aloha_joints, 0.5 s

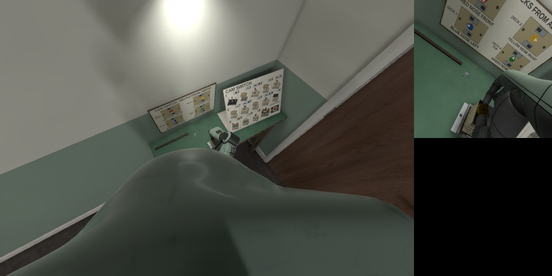R joints 35 -2 96 30 -70 -54, 502 -157 71, 2 1 -100, 97 25 2, 13, tips 22 34 128, 23 79 130, 8 53 77, -13 51 69. Torso joints 805. Camera 91 -14 965, 44 -10 -89, -22 -98 0
[0.605, -0.030, 1.670, 0.529, -1.217, -0.934, 0.12, 0.022, 0.034, 0.128, 0.023, 0.079, 0.130, 0.008, 0.053, 0.077, -0.013, 0.051, 0.069, 0.805]

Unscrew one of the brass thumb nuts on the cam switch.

[0.446, -0.142, 1.782, 0.125, -0.975, -0.202, 0.11, 0.022, 0.033, 0.128, 0.023, 0.079, 0.131, 0.008, 0.052, 0.088, -0.013, 0.049, 0.079, 0.805]
